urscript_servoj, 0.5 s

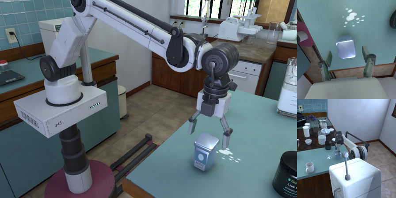R joints 1 44 106 0 90 -91, 839 -11 1091, 0 0 -100, 100 0 0, 96. Torso joints 361. Camera 1018 -539 1516, -54 69 -48, 79 61 0
servoj([0.0144, 0.7715, 1.8566, 0.0038, 1.5677, -1.5845])
rq_move(60)
set_torso([0.361])

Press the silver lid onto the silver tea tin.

servoj([0.0144, 0.7305, 1.6842, 0.0037, 1.5689, -1.5845])
rq_move(13)
